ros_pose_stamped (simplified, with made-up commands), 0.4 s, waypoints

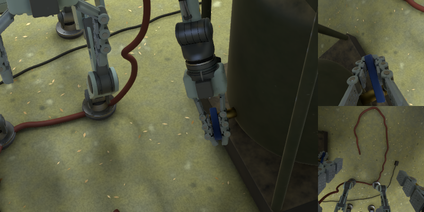R 588 47 592, 11 -7 -99, -5 -100 7, 116. L 498 347 174, 47 5 -88, -34 -91 -23, 16. Camera 1120 39 1120, -61 18 -77, 33 94 -5
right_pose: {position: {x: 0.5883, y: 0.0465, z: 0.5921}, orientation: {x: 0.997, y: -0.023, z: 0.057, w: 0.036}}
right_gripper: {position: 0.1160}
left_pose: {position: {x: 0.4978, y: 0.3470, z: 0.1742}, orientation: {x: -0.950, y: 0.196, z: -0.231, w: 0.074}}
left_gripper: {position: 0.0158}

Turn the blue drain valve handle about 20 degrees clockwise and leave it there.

right_pose: {position: {x: 0.5897, y: 0.0466, z: 0.5884}, orientation: {x: 0.998, y: -0.022, z: 0.055, w: 0.036}}
left_pose: {position: {x: 0.4936, y: 0.3320, z: 0.1692}, orientation: {x: -0.943, y: 0.230, z: -0.233, w: 0.066}}
left_gripper: {position: 0.0003}
